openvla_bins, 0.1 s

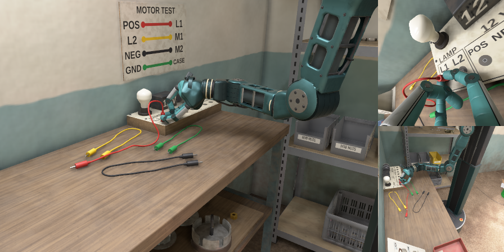R -81 -37 982, -78 52 35, 60 78 17, 21, tips 0 29 106, 12 7 149, -12 7 149. Base. Camera 359, 1 -94 -34

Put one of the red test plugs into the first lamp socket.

128 126 127 128 128 128 10 128 128 127 128 128 128 128 128 128 128 128 128
